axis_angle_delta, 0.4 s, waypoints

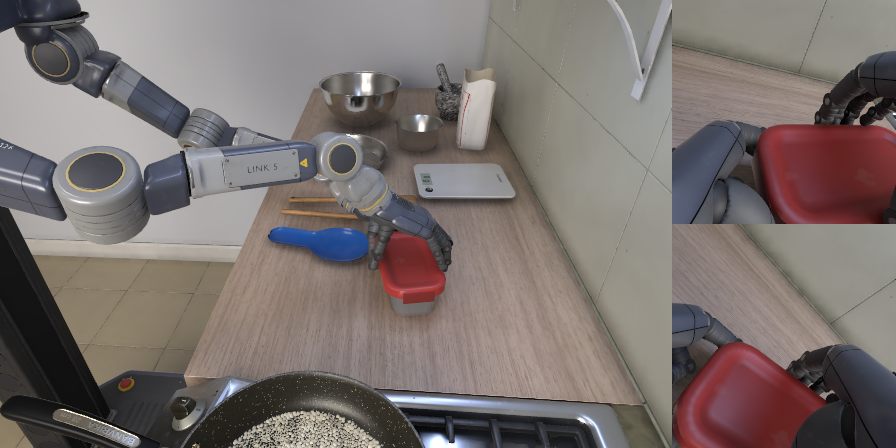R 755 -36 958, 4 -5 -100, 98 18 3, 96, tips 15 -12 123, 21 99 125, 4 99 125, -13 99 122, -28 93 108. L 743 12 919, 16 -79 -59, -98 -20 0, 71, tips 16 -5 125, 24 -91 126, 7 -90 126, -10 -43 56, -22 -42 51. Camera 707 -651 1441, -10 83 -55, 99 10 -3

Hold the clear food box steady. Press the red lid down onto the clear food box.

right position: 0.1 0.0 -0.5; rotation: 0.51 -0.83 -0.24 0.3; thumb: 0.0 -0.2 -0.2; index: 0.0 0.2 0.0; middle: 0.0 0.2 0.0; ring: 0.0 0.3 0.0; little: 0.0 0.2 -0.1
left position: 0.0 0.1 -0.2; rotation: 0.34 0.94 0.01 0.2; gripper: 5.6; thumb: -0.1 -1.3 0.0; index: -0.1 0.8 0.0; middle: 0.0 0.6 0.0; ring: 0.0 0.0 0.0; little: 0.1 0.1 0.1
